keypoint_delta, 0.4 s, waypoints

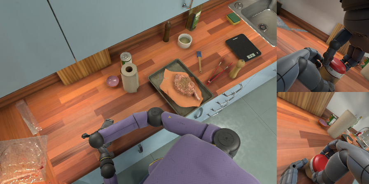R -180 1141 342, 0 100 1, 35 -1 94, 47, tips 18 9 106, 26 71 107, 7 71 107. L -190 1179 325, 35 34 87, 93 0 -37, 54, tips 17 -5 106, 26 -75 107, 7 -75 107. Camera 1199, -1 89 45, 100 1 0

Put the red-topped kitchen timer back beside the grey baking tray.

R547469529509499513491500487t500524496i500482496m500489498 L483474458524500490475500509t500513500i500487500m500487500
